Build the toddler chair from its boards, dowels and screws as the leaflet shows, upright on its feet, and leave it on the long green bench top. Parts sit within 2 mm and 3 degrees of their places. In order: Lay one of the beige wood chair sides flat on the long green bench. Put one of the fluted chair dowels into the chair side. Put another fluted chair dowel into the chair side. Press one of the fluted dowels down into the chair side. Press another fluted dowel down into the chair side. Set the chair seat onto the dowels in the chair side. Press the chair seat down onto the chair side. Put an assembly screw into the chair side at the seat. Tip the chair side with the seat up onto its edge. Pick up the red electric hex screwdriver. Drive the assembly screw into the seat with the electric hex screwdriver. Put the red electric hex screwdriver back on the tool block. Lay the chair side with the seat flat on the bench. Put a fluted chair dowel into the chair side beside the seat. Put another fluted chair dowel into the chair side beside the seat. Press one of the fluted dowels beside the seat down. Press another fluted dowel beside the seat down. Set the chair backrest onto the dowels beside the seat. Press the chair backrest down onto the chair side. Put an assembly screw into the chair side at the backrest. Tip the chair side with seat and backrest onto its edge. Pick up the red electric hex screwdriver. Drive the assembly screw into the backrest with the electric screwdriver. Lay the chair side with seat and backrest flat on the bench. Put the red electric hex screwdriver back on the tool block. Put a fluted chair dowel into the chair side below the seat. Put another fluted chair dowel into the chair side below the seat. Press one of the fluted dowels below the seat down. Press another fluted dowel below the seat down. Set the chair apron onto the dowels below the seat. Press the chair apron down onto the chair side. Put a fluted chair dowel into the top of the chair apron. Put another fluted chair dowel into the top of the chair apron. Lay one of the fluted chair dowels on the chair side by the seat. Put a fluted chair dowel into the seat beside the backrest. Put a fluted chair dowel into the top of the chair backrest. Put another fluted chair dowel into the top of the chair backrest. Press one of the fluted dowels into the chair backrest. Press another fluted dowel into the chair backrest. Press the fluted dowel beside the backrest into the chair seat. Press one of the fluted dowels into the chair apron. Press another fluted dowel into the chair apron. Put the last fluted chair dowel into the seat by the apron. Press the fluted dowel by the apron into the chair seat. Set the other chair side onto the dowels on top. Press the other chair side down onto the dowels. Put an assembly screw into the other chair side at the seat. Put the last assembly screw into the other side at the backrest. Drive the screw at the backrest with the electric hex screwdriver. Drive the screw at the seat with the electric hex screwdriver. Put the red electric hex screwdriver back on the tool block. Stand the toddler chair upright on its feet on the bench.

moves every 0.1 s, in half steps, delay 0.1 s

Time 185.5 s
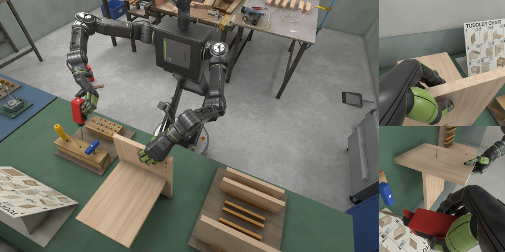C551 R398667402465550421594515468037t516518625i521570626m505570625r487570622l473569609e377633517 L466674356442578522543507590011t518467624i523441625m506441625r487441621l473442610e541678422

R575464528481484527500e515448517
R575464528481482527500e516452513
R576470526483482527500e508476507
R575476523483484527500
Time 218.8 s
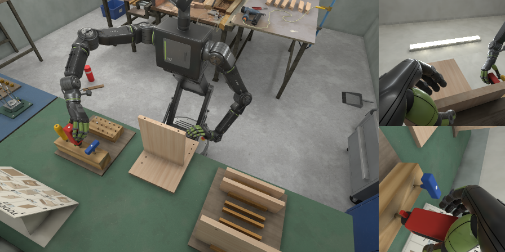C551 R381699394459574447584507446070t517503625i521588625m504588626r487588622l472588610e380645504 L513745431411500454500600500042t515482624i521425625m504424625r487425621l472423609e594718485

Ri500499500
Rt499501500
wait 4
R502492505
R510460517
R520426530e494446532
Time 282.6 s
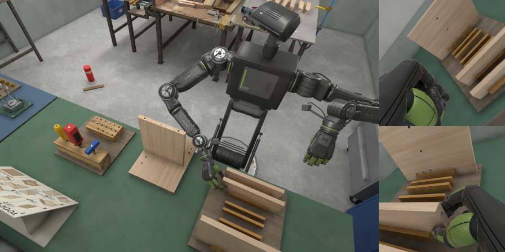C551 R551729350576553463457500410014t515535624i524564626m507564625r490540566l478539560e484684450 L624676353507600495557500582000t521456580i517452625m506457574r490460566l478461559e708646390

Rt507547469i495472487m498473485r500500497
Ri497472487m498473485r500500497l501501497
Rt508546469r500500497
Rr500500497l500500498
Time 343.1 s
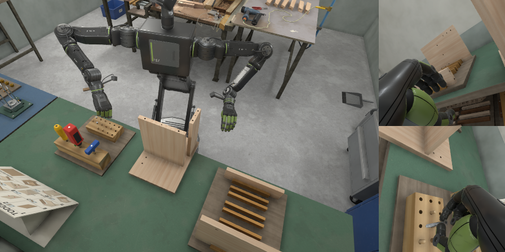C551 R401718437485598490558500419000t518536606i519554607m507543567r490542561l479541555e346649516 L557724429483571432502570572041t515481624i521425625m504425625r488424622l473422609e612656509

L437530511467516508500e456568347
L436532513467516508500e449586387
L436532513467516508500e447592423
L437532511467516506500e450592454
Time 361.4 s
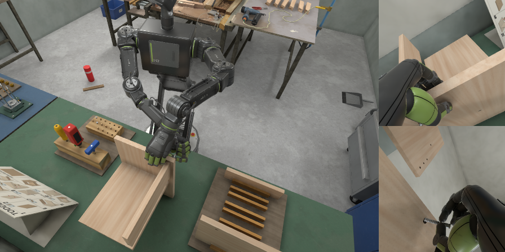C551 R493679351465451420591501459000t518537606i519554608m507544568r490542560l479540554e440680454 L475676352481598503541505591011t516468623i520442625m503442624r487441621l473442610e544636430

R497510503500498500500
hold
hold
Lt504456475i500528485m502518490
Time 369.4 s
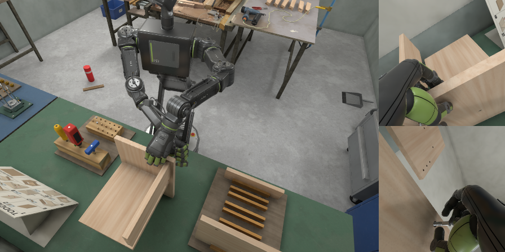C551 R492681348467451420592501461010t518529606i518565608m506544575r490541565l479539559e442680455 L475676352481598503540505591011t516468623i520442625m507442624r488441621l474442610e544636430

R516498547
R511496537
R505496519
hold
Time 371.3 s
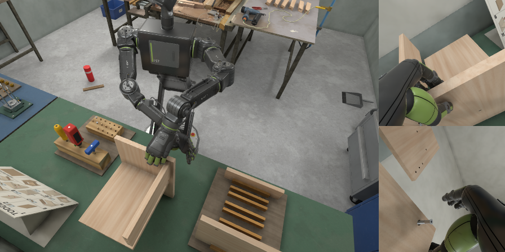C551 R495681356467451420592501461096t515488623i521606624m504606625r488606622l472604603e435683455 L475676352481598503540505591011t517468624i520442625m507442624r488442621l473442609e544636430

R485500537501500498500t500517502i500489501m500488500r500488500l500491505e459524505
R469500572503500497500l500491505e418538512
R447498584509500495500t500514501i500487500m500488500r500489500l500491504e396534517
R431494580514502493500t500503500i500496500m500495500l500497501e395524520
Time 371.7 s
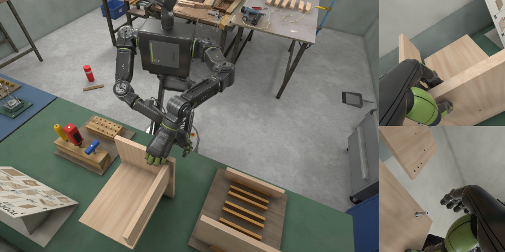C551 R491682365466453418592501462078t515503625i521595625m504595625r488595622l472596607e426688456 L475676352481598503540505591011t517468624i520442625m507442624r488442621l474442609e544636430

R417496566521502491500t500502500i500495500m500495500r500495500l500496502e396514523
R408492552526502489500t500502500i500499500m499500500r500496500e397502525
R401490542529502486500t500508500i500496500m500499500e400490529
R399492537530502484500t500499500i500499500e403482532 Lt505455475i499528484m498518489r501509496l502504499
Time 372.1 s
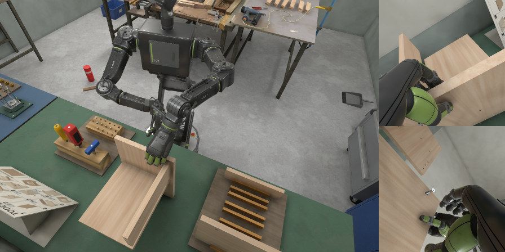C551 R473682378463471412592501461069t515506625i521590625m504591625r488589622l472590609e403691461 L475676352481598503540505591011t517468624i520442625m507442624r488442621l474442609e544636430

R399490533532502485500t500505500i500495500m500496500e404472535
R397492530534502486500t500497500i500499500m500497500e407464538
R397490530532502485500i500501500e409456543 Lm497519489r501508497l500503499
R397492530532502485500e415452550
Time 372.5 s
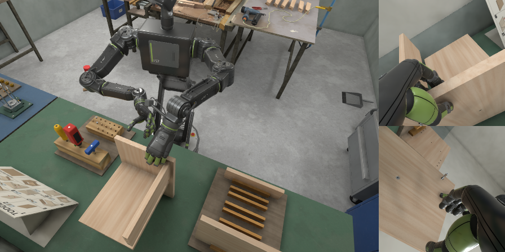C551 R451682385461497408592500461064t515508625i521586625m504588625r488589622l472590609e382685469 L475676352482598503540505591011t517468624i521442624m508442624r488442620l475442609e544636430

R399492531533502487500e417446557
R400490529533502487500e423440562 Lm500516491
R400492529534502486500e429438569
R400492529534502486500e435438575 Lm503514493
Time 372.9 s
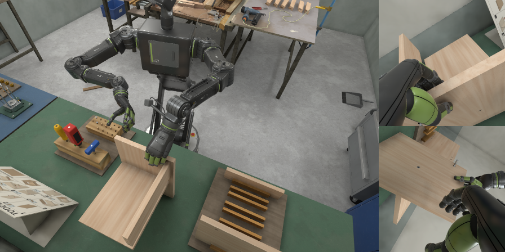C551 R429682392461523411592500460067t515506625i521588625m504588625r488589622l472590609e364674481 L475676352482598503540505591011t517468624i521442624m500442624r488442621l474442609e544636430

R398494528533502487500e445436577 Lm505512494r502509496
R398494528533502487500 Lm504514493
R399494526534504486500 Lm502516491r501508496
R399494526534504486500
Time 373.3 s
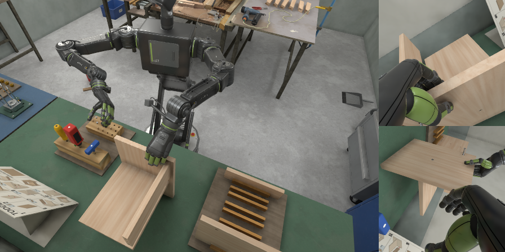C551 R406681398464548420591501459067t515506625i521588625m504588625r488589622l472590609e351660498 L475676352482598503540505591011t517468624i521442624m504442624r489442621l474442609e544636430

R398492528534502486500 Lt504455475m500517490r500507497
R399494526532502485500 Lm497519489
R432494520523502490500
R475496509510500496500
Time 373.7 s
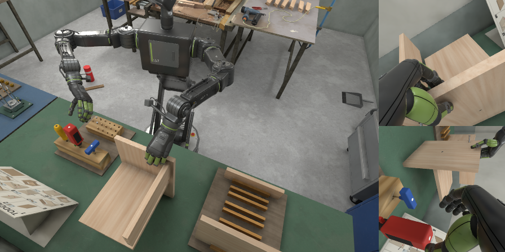C551 R385681405469568434590500457067t515506625i521588625m504588625r488589622l472590609e347653512 L475676352482598503540505592011t517468624i521442624m506442624r489442621l474442609e544636430

L510522502m500516491
hold
Lm502515492
Lm504514493
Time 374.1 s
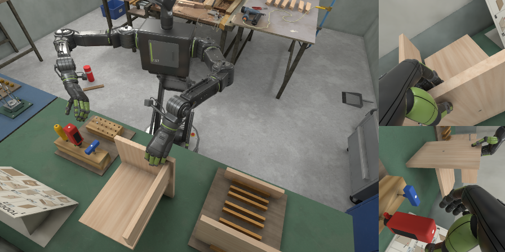C551 R384681405470570436591500458067t515506625i521588625m504588625r488589622l472590609e347652513 L475676352482598503540505591011t516468624i521442624m501442624r488442621l474442609e544636430

hold
R508500501 Lm501516491
hold
hold
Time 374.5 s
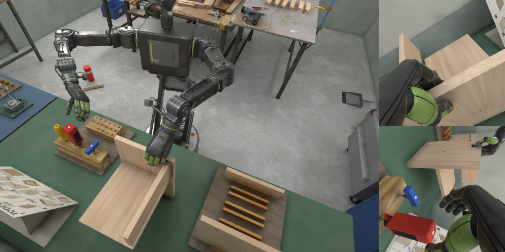C551 R384681405470570436591500458067t515506625i521588625m504588625r488589622l472590609e347652513 L475676352482598503540505592011t516468624i521442624m501442624r489442621l474442609e544636430

Lm505513494r501508497l500503499
hold
R501502498500502500500 Lm504515493
R495526485502510501500 Lm502516491
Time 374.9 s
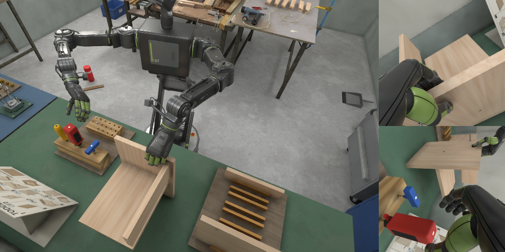C551 R384681405470570436591500458067t515506625i521588625m504588625r488589622l472590609e347652512 L475676352482598503540505592011t517468624i521442624m504441624r489441621l474441609e544636430

R490554470503518499500
R491562468503514499500
R491556473 Lm498518490
R490550477
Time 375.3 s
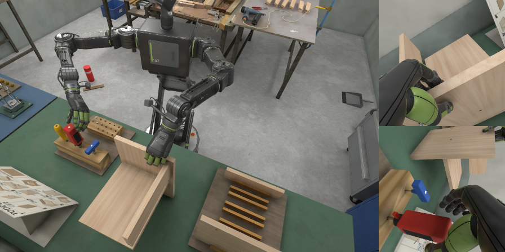C551 R382692399464572440586500449067t515506625i521588625m504588625r488589622l472590609e348655508 L475676352482598503540505592011t517468624i521442624m507442624r489442621l474441609e544636430

R491546479
R496528488 Lm496519489
hold
R501498503
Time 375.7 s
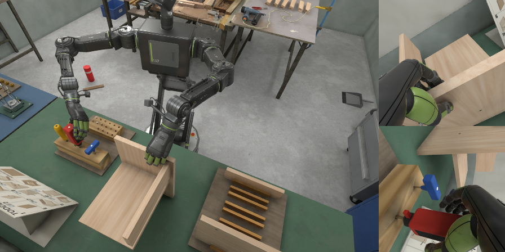C551 R380701395464572440586501449067t515506625i521588625m504588625r488589622l472590609e349658504 L475676352482598503540505592011t517468624i521442624m506442624r489442621l474441609e544636430

Rt500503500i500495500m500495500r500495500l500495500 Lm501516491
Lm502515492
Ri500495500m500495500r500495500l500495500
Rt500503500i500495500m500495500r500495500l500495500 Lm499518490
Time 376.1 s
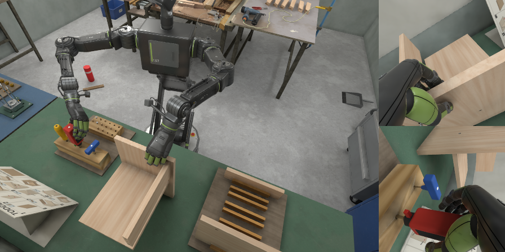C551 R379701395464572440586501449060t515508625i521584625m504583625r488585622l472585609e349658504 L475676352482598503540505592011t517468624i521442624m506442624r489442621l474442609e544636430

Ri500495500m500495500r500495500l500494500
Rt500503500i500495500m500495500r500495500l500495500 Lm501516492l501504499
Rt500503500i500495500m500495500r500495500l500494500 Lm504513494r501508496
Rt500504500i500495500m500495500r500495500l500494500
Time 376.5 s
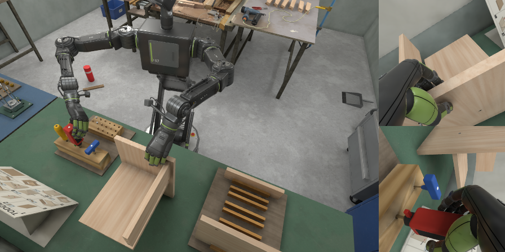C551 R379701395464572440586500449052t515511625i521578625m504578626r488579622l472579609e349658504 L475676352482598503540505591011t516468624i521442624m501442624r488442621l473442609e544636430

Rt500504500i500495500m500495500r500495500l500494500 Lm502516492
Rt500505500i500495500m500495500r500495500l500495500
Rt500505500i500495500m500495500r500495500l500495500
Rt500506500i500495500m500494500r500495500l500495500
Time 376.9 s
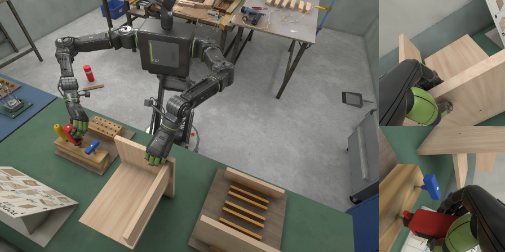C551 R379701395464572440586501449041t515516625i521572625m504571626r488572622l472571609e349658504 L475676352482598503540505591011t517468624i521442624m502442624r488442620l474442609e544636430

Rt500504499i500498499m500499499r500494500l500497500
Rt500512498i500496499m500498499
Rt501519496i500493498m500497498r500498499l501500500
Rt501520496r500497499 Lt504455475r500507497l500503499
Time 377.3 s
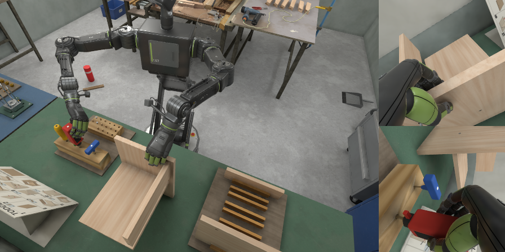C551 R379701395464572440586501449038t516517625i521570625m504570625r487568622l472568609e349658504 L475676352482598503540505591011t517468624i521442624m502442624r488442620l474442609e544636430

Rt500520496i500491498m500494498l501499500
Ri500490498r500497499l500499500
hold
hold
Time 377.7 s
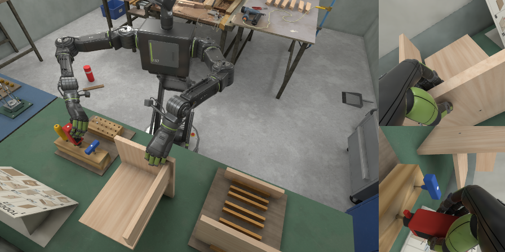C551 R379701395464572440586501449037t516518624i521570625m504570625r487569622l472568609e349658504 L475676352482598503540505592011t516468624i521442624m502442624r488442620l473442609e544636430

hold
hold
hold
hold
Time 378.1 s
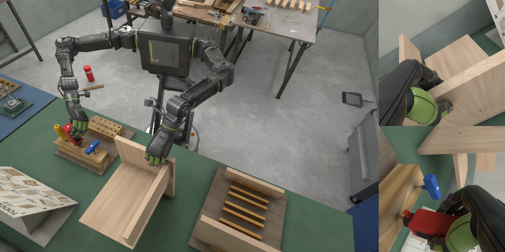C551 R379701395464572440586501449037t516518624i521570625m504570625r487569622l472568609e349658504 L475676352482598503540505592011t516468624i521442624m502442624r488442620l473442609e544636430

R504494501
R504476501
R504454500
R504440500
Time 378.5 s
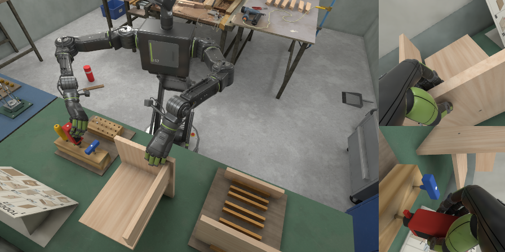C551 R379698395464572440586501449037t516518624i521570625m504570625r487569622l472568609e349658504 L475676352482598503540505592011t516468624i521442624m502442624r488442620l473442609e544636430

R506442502e500478496 Li499529484m503516491r501508497l499503499
R504462501t498519496m500495499l500499500
R504484501
hold
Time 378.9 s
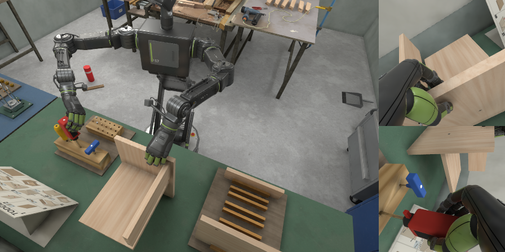C551 R380689395464572440586501449037t516518624i521570625m504570625r487569622l472568609e349654504 L475676352482598503540505592011t517468624i520442624m508442624r488442621l473442609e544636430

hold
hold
hold
Lm497517491l500503499
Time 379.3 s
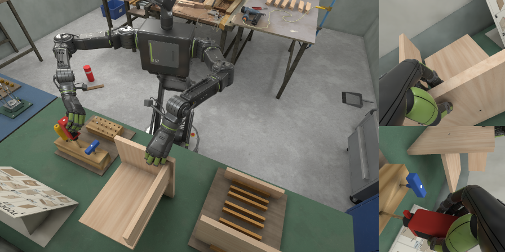C551 R380690395464572440586501449037t516518624i521570625m504570626r487569622l472568609e349654504 L475676352482598503540505592011t517468624i520442624m508442624r488442621l473442609e544636430

L509524504
L509530504
L509534504
L509538504
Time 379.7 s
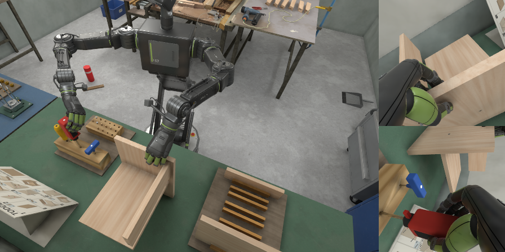C551 R380690395464572440586501449037t516518624i521570625m504570626r487569622l472568609e349654504 L475676352481598503540505592011t517468624i521442624m509442624r488442621l473442609e544636430

R502496501 L510542502
L510546502t506452470i499525487m496513495r500504499l499502500
R503476499 L510548502
R504440500
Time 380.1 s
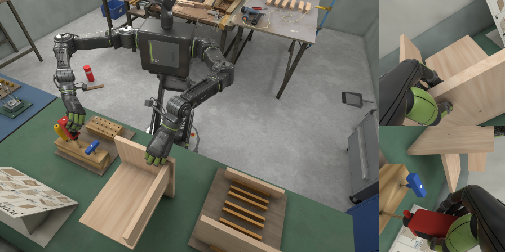C551 R380689396464572440586501449037t516518624i521570625m504570626r487569622l472568609e349654504 L475676352481598502540506592011t516468623i520442624m507441624r488441621l473441609e544637430

R521416506494498504500
R547414517487496512500 L511548504
R569424526483494517500
R583432529479492520500t497519496i499490498r501497499l501498500
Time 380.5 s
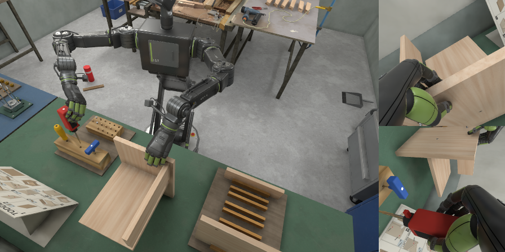C551 R386673398462566435587502451037t516518624i521570625m504570625r487569622l472568609e349651504 L475676351481598501540507591011t516466623i520441625m505440625r488440621l473440609e544637430

R591438532477492521500
R591440532477490521500e507480483
R593448531477490521500e511482472
R599462527476490523500e517486457
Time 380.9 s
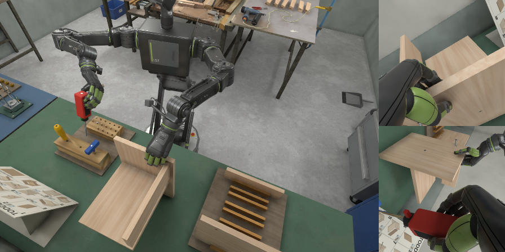C551 R404659404458547423589508456037t516518624i521570625m504570625r488569622l472568610e350647502 L475676352481598501540507591011t516466623i520441625m505440625r488440621l473440609e544637430

R605480523473490524500e525492443
R605496516473490524500
R606514510473490524500
R606526504473490524500
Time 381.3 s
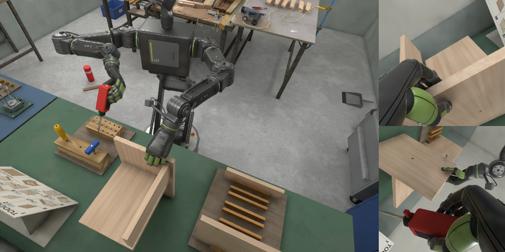C551 R426656408457524413590516460037t516518624i521570625m504570625r488569622l472567610e356645490 L475676352481598501540507591011t516466623i520441625m505440625r488440621l473440609e544637430

R607534502473488524500
R605534501472488526500e577530417
R604534503471490525500e581528421
R604536503471490523500 L511548504
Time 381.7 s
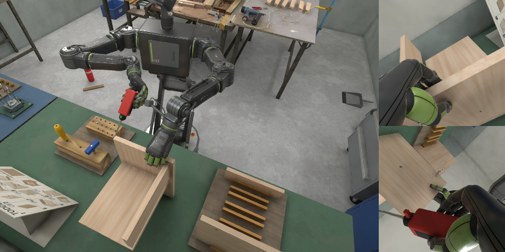C551 R448663407462498407590525463037t516518624i521570625m504570625r488569622l472567610e369652471 L475676351481598501540507591011t516466623i520441625m505440625r488440621l473440609e544637430

R605536501473490524500
R603538501473490524500
R601536500473490524500e591526457
R602536498473490524500e592520464
